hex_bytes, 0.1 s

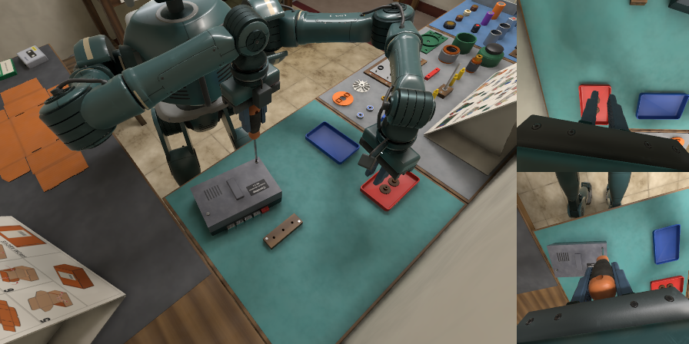R -34 463 451, -1 100 1, 78 0 62, 32. L 239 565 365, 0 100 0, -47 0 88, 18. Base. Camera 676, -4 83 56, 100 5 0

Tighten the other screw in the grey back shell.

7FD7FB8077FC801A4CFEB800800800800800800D65800800800
